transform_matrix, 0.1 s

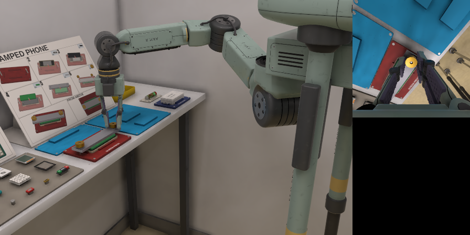R 739 92 873, 0 0 -100, -76 -66 0, 24. Base. Camera -131 837 1332, 59 -72 -37, -78 -63 -2
matrix: 0.656 -0.755 -0.001 0.739 -0.755 -0.656 0.004 0.092 -0.004 -0.002 -1.000 0.873; gripper: 0.024
base: 0.000 0.000 0.000

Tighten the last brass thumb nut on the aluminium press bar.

matrix: 0.183 -0.983 -0.003 0.738 -0.983 -0.183 0.003 0.092 -0.004 0.003 -1.000 0.873; gripper: 0.020
